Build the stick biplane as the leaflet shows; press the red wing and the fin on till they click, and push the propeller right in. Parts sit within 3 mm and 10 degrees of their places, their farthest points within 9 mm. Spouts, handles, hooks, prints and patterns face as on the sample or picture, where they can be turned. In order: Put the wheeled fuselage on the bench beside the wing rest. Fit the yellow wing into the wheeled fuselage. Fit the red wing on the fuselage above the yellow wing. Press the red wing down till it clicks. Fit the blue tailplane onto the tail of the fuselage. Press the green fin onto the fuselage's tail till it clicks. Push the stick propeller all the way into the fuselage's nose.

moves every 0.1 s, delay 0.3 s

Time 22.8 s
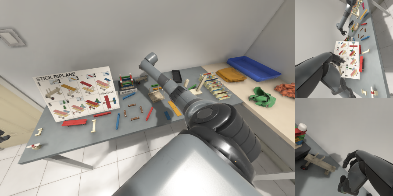C549 R501629440514599509471495596012t517526607i526565608m506544575r487540566e542590332 L375581266462584539445513417096t517513622i529394623m506393625r482393621e406540144

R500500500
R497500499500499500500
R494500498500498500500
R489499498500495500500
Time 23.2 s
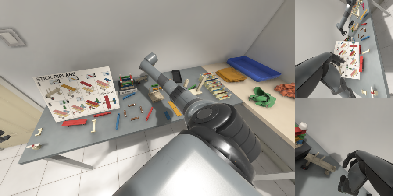C549 R502629440514599509471495596012t518527607i526565609m506544575r487540567e542590332 L375581266462584539445513417096t517513622i529394623m506393625r482393621e406540145

R483499499501492500500
R479499500500491501500
R479499500500491500500
R483500501500492500500
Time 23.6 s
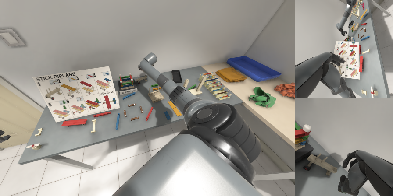C549 R499629439514599510467495594012t518527607i526565609m506544575r487540567e541590332 L375580266462584539445513417096t517513622i529394623m506393625r482393621e406540145

R489501501500495500500
R495501501500497500500
hold
hold
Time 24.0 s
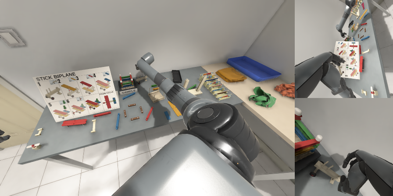C549 R491629439513598512455495589012t518527607i526565609m506544575r487540567e537588333 L375581266462584539445513417096t517513622i529394623m506393625r482393621e406540145

R500500500
R500504501
R500508501
R500512501
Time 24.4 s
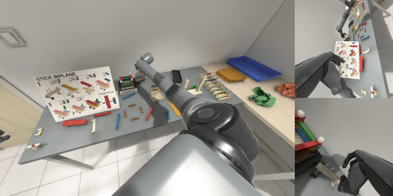C549 R489629440512598512453495588012t518527607i526565609m506544575r487540567e536588333 L375581266462584539445513417096t517513622i529394623m506393625r482393621e406540145

R500516501
R500518501
R500518501
R501516501
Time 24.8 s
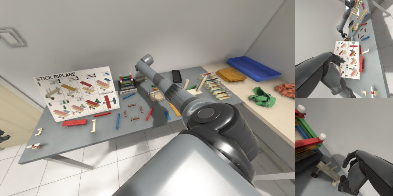C549 R489633440512598512453495588012t518527607i526565609m506544575r487540567e535588333 L375581266462584539445513417096t517513622i529394623m506393625r482393621e406540145

R501513501
R500509500
R500505500
R501503500
